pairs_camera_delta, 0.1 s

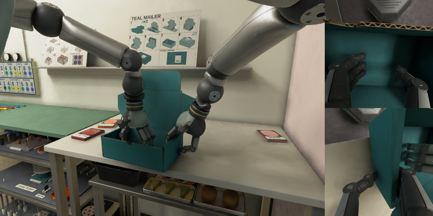R 54 141 657, -36 82 44, -81 -51 28, 5, tips 0 -9 142, 23 13 145, 0 13 145, -23 13 146. L -96 148 701, 1 98 21, -89 -8 44, 60, tips 0 41 145, 23 -39 147, 0 -37 147, -23 -39 147. Base. Camera 315, 0 -98 -21

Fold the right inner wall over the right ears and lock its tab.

R: position x=+0 y=-1 z=+1 rotation rx=+0.5 ry=-0.2 rz=+0.9 grip=-5 thumb thumb_x=+0 thumb_y=+20 thumb_z=-11 index index_x=+0 index_y=-8 index_z=-3 middle middle_x=+0 middle_y=-10 middle_z=-4 ring ring_x=+0 ring_y=-12 ring_z=-5 | L: position x=-1 y=-16 z=-5 rotation rx=+0.2 ry=-0.1 rz=+0.5 grip=+5 thumb thumb_x=+0 thumb_y=+1 thumb_z=+0 index index_x=+0 index_y=-2 index_z=+1 middle middle_x=+0 middle_y=-5 middle_z=+1 ring ring_x=+0 ring_y=+0 ring_z=+0 | base forward=+0 left=+0 turn_left=+0.0
